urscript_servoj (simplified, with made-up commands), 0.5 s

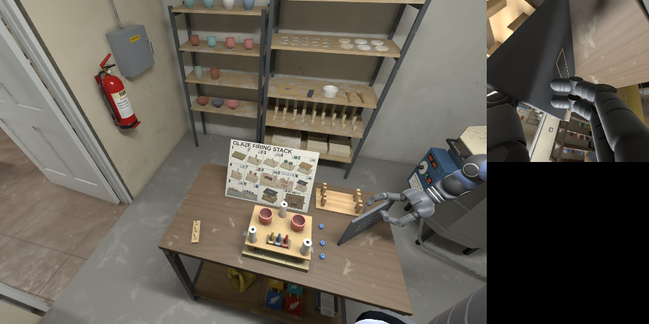R joints 85 95 -119 92 -48 40 -97, 459 -687 144, 14 65 -75, -98 -3 -21, 34, tips 0 -73 176, 15 -16 152, -15 -16 152. Torso joints 907. Base. Camera 133 -33 908, 71 -18 -68, -25 -97 -1
servoj([1.4868, 1.6539, -2.0708, 1.6032, -0.8456, 0.6988, -1.6869])
rq_move(198)
set_thumb([0.000, -0.073, 0.176])
set_index([0.015, -0.016, 0.152])
set_middle([-0.015, -0.016, 0.152])
set_torso([0.907])
set_base([0.000, 0.000, 0.0000])

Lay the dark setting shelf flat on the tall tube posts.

servoj([1.4817, 1.6518, -2.0756, 1.6042, -0.8288, 0.6934, -1.6812])
rq_move(202)
set_thumb([0.000, -0.070, 0.175])
set_base([0.000, 0.000, 0.0005])
